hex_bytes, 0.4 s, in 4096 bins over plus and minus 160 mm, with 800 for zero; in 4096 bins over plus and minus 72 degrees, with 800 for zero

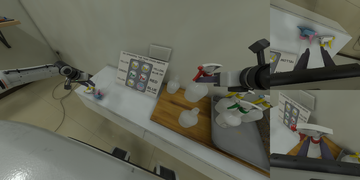R 328 291 328, -8 69 72, 99 0 11, 37. L -354 506 505, 7 90 42, -100 7 2, 44. Base. Camera 999, 0 74 67, 100 0 0

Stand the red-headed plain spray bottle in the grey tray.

8B1CE35A07B87FD843C237BC98B9F57F77908C6A7C800800800
